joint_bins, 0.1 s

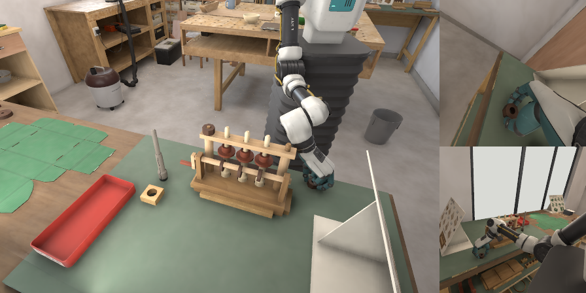R joints 24 -2 74 28 -76 -56, 527 -124 32, 0 0 -100, 57 82 0, 27, tips 15 25 124, 23 66 125, 6 67 125, -10 41 57, -22 41 51. Torso joints 447. Base. Camera 1037 -431 607, -76 0 -65, -1 100 1

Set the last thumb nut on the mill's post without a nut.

128 128 128 128 128 128 32 128 128 128 128 128 128 128 128 128 128 128 128 128 128 128 128 128 128 128
